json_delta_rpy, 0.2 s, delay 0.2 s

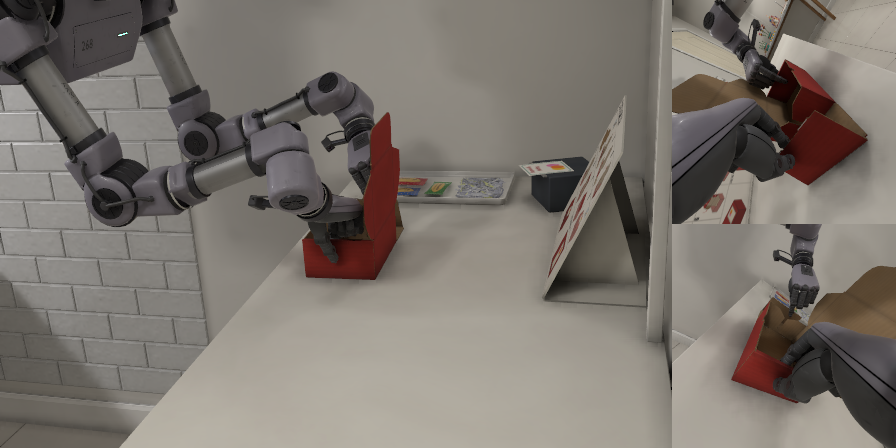R 510 -89 49, 4 21 -98, 18 96 21, 0, tips 15 37 124, 21 53 125, 5 44 63, -12 43 55, -28 40 51. L 532 143 60, 45 -13 -88, -5 98 -17, 0, tips 15 -37 123, 21 -50 124, 5 -45 63, -12 -43 56, -28 -40 51. Base. Camera 931 -1390 588, -29 90 -34, 96 28 -8

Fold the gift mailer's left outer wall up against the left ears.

{"right": {"position": {"x": 1.2, "y": 0.2, "z": -3.2}, "rotation": {"roll": 2.6, "pitch": -0.5, "yaw": -0.1}, "thumb": {"thumb_x": 0.0, "thumb_y": 8.8, "thumb_z": -3.9}, "index": {"index_x": -1.0, "index_y": -8.0, "index_z": -5.0}, "ring": {"ring_x": -0.1, "ring_y": -0.1, "ring_z": 1.1}}, "left": {"position": {"x": 1.2, "y": -4.1, "z": 7.0}, "rotation": {"roll": 1.8, "pitch": 0.4, "yaw": 0.0}, "thumb": {"thumb_x": 1.9, "thumb_y": -9.9, "thumb_z": -3.9}, "index": {"index_x": -0.1, "index_y": 8.3, "index_z": -5.6}}}
